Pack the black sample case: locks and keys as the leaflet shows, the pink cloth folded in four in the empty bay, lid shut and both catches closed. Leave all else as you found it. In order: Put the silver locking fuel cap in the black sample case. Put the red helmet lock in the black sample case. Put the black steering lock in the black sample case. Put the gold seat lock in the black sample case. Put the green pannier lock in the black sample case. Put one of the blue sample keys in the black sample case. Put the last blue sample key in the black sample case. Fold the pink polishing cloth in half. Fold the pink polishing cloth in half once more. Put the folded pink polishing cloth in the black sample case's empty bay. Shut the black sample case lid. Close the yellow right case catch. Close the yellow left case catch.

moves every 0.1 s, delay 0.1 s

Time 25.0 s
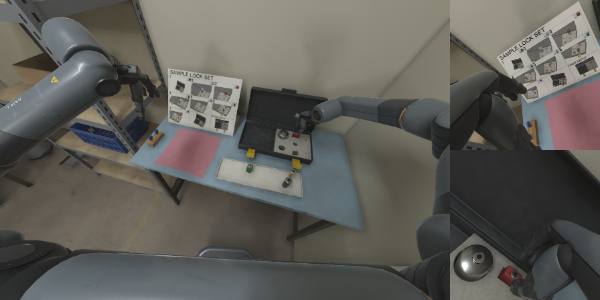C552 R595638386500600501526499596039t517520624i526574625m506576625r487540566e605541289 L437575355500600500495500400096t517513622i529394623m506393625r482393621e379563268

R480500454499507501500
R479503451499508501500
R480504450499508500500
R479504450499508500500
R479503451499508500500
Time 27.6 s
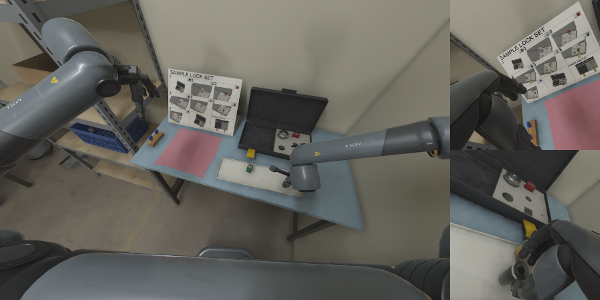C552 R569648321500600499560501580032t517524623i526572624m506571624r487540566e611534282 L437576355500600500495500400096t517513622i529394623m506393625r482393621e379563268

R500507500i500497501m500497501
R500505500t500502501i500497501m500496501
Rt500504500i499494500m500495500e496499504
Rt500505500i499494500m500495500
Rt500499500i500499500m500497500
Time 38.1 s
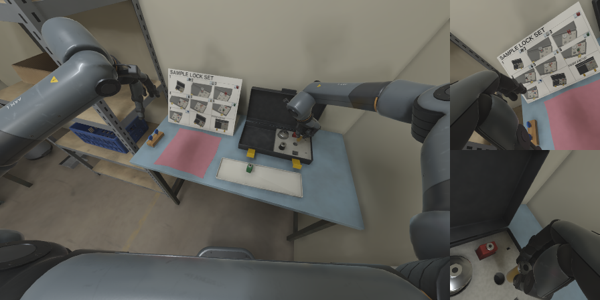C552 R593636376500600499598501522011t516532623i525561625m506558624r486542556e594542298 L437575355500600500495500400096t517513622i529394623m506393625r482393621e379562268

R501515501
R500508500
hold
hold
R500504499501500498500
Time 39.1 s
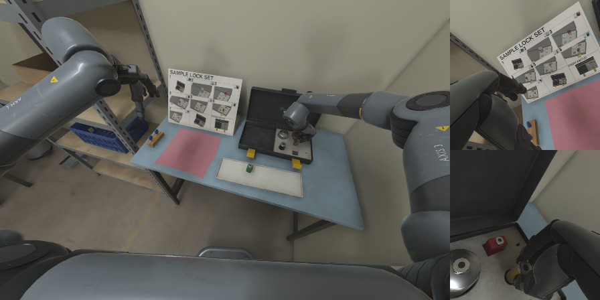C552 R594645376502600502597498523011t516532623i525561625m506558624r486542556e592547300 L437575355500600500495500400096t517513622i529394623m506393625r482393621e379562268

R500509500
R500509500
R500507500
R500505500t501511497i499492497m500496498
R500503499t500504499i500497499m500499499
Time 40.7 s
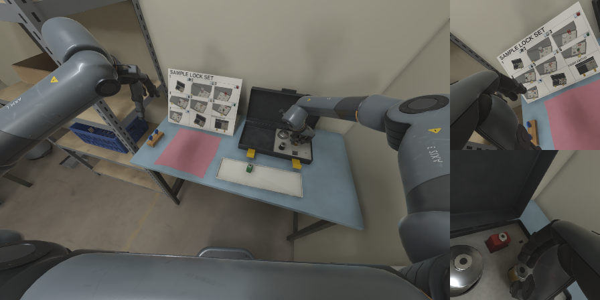C552 R593645376502600502597498523031t517521623i525568624m506568624r487540565e592547299 L437575355500600500495500400096t517513622i529394623m506393625r482393621e379562268

R488476493499496500500t500496500i501509500m500509500e505477495
R476484485499491500500t500493500i501509500m500509500
R466493479499488500500
R460499476499486500500
R457503475499485501500
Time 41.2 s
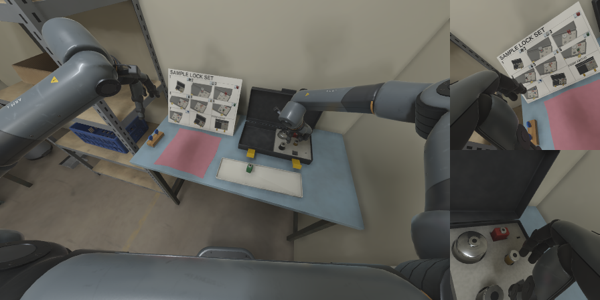C552 R579637368502600501592498539045t517516623i526577624m506577624r487540566e595537297 L437575355500600500495500400096t517513622i529394623m506393625r482393621e379563268

R456504475500485501500
R457504474500485501500
R457503474499485500500
R457503474499485500500
R456503474499484501500
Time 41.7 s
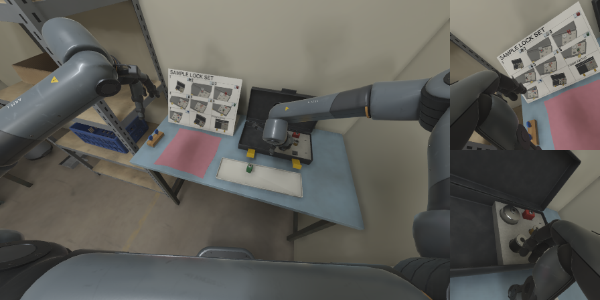C552 R556639353501600501577499564045t517516623i526578624m506578624r487540566e592534299 L437575355500600500495500400096t517513622i529394623m506393625r482393621e379563268

R456503475499484501500
R456503475499485500500
R461503476499486500500
R466503479500488501500e482500508
R473502484500491501500
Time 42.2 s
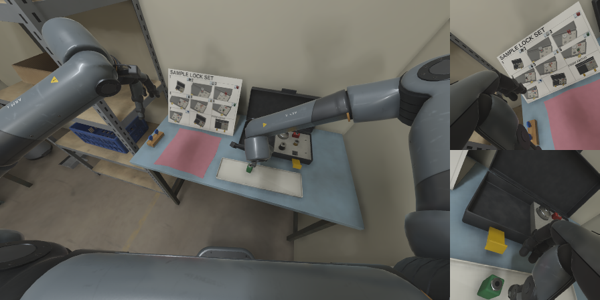C552 R534641340500600500556500583046t517516623i526578624m506578624r487540566e583533303 L437575355500600500495500400096t517513622i529394623m506393625r482393621e379563268

R480502488499493500500
R488501492499496500500
hold
hold
R501501501t500501500
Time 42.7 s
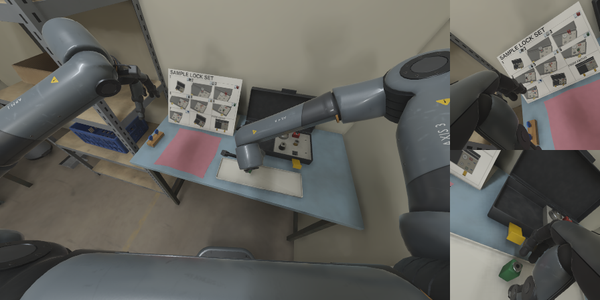C552 R528642337500600499551501586046t517516623i526578624m506578624r487540566e580534304 L437576355500600500495500400096t517513622i529394623m506393625r482393621e379563268

R502503504500499500500t500506500i500496500m500496500
R503505507500498500500
R504508508500498500500i500496500m500496500
R504510507t500499500i500501500m500501500
R503510504t500503500i500499500m500499500
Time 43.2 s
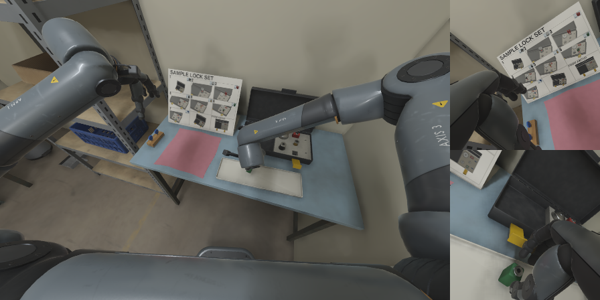C552 R529645340500600499549501587036t517521623i526574624m506574624r487540566e580536304 L437576355500600500495500400096t517513622i529394623m506393625r482393621e379563268

R501509501t500500501
R500509500t500503500i500496500m500496500
R499509500t500504500m500496500
R500507500t500505500i500496501m500496501
R500504500i500497500m500496500
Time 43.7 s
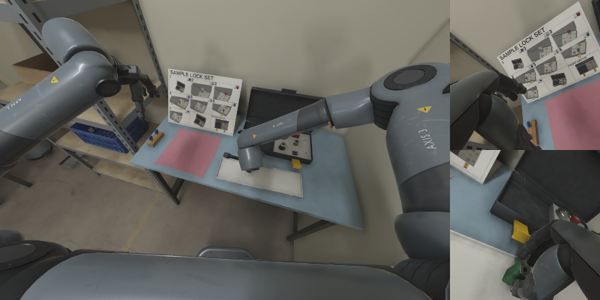C552 R529650340500600499549501587029t517525623i526570625m506570624r487540566e579539305 L437576355500600500495500400096t517513622i529394623m506393625r482393621e379563268

R500502500t500504500i500496500m500495500
Rt500504500i499494500m500495500
Rt500504500m500495500
Rt500499500i500495500m500501500
R500499500t500506498i500498499m500498499
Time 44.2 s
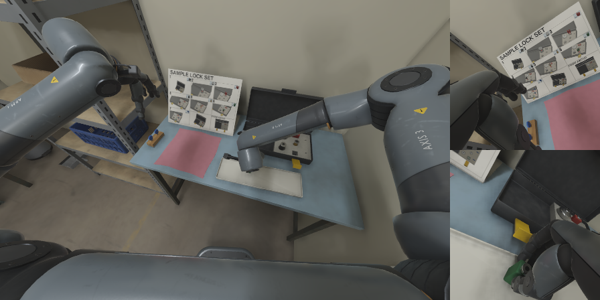C552 R529650340500600499549501587022t517526624i525564625m506565625r487540566e579540306 L437575355500600500495500400096t517513622i529394623m506393625r482393621e379563268

R500494500t501512497i500496499m500495498r500500498
R500486500t501518495i500494498m500493497r500500497
R501476500t501516496
R502469500500499500500i499492497m500492497r500500497
R510468503500498500500t502515496r500500497
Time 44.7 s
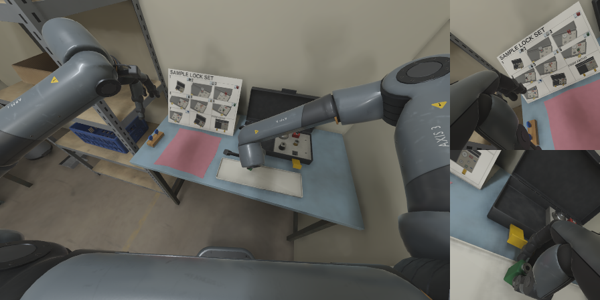C552 R530639341500600500548500588019t517529623i525565625m506565624r487540562e582533303 L437576355500600500495500400096t517513622i529394623m506393625r482393621e379563268

R520472507500498500500
R532483512500497501500r500500497
R543493515500496500500
R548498517500495500500
R549499518500495500500r500501498
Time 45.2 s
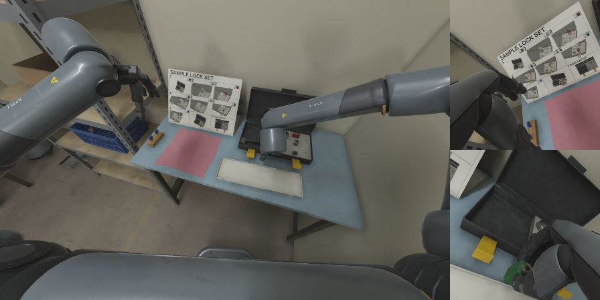C552 R548633347499600499542501591019t517529623i525565624m506564624r487540559e597526292 L437576355501600500495500400096t517513622i529394623m506393625r482393621e379563268

R548499517500495500500e523496478
R548499517500495500500e519497480
R548499517501496500500r500501499
R548499517501496500500
R548500517500495500500e518508482
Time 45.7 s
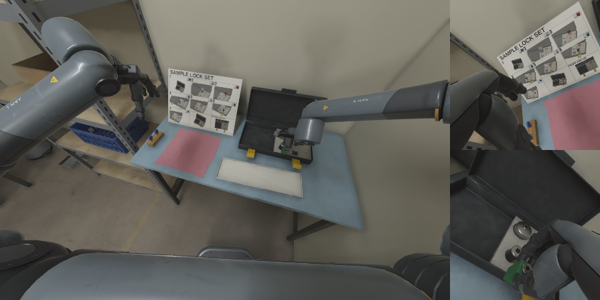C552 R575632357499600500534500594019t517529623i525565624m506564624r487542557e608525281 L437575355501600500495500400096t517513622i529394623m506393625r482393621e379563268

R546501517500495500500e515510485
R532509511
R516517505
R505518502
R500513501
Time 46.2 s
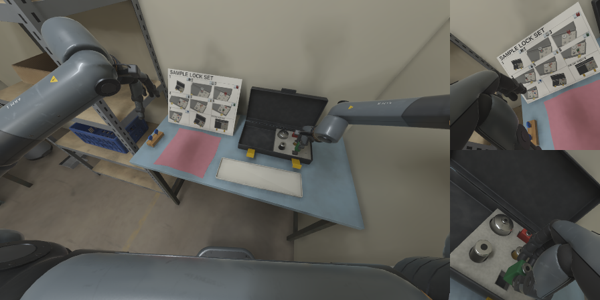C552 R589638362499600500530501596019t517529623i525565624m506564624r487542557e611530280 L437575355500600500495500400096t517513622i529394623m506393625r482393621e379562268

R499506500500499500500
hold
hold
hold
R499503499501500498500
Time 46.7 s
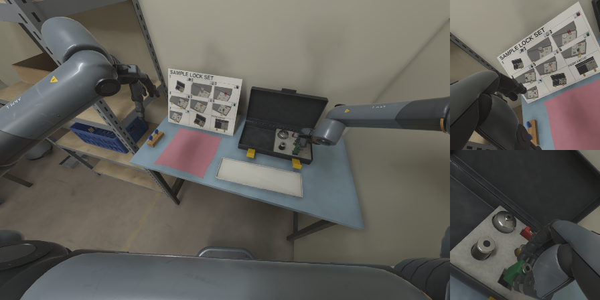C552 R589640362499600500529501596019t517529623i525565624m506564624r487542557e611531280 L437575355500600500495500400096t517513622i529394623m506393625r482393621e379562268

R499505499501499497500
R499506499
R500506500
R500508500
R500509500
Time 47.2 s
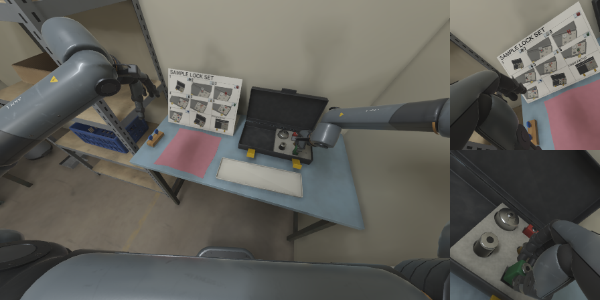C552 R589644362502600500528499596019t517529623i525565624m506564624r487542557e610533282 L437575355500600500495500400096t517513622i529394623m506393625r482393621e379562268

R500510500
R500509500
R500507499
R500505499t502512497i500494499m500494498r500501500
R499503500t501504499i500498499m500498499
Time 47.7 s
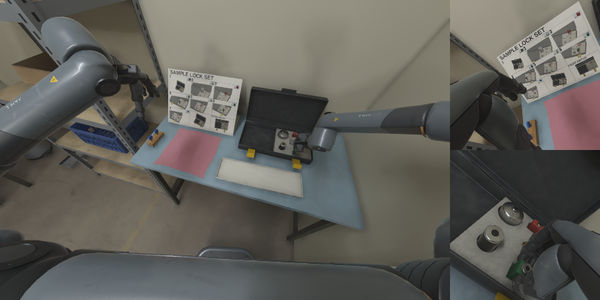C552 R589648362502600500528499596019t517529623i525565624m506564624r487542557e609536284 L437575355500600500495500400096t517513622i529394623m506393625r482393621e379562268

Rt500499500i500501500m500501500r500499500
Rt499499500i500501500r500499500
Rt500498500i500502500m500502500
Rt500498500i500502500m500502500
Rt500497500i500503500m500503500
Rt500497500i500502500r500500502 Lr500501500
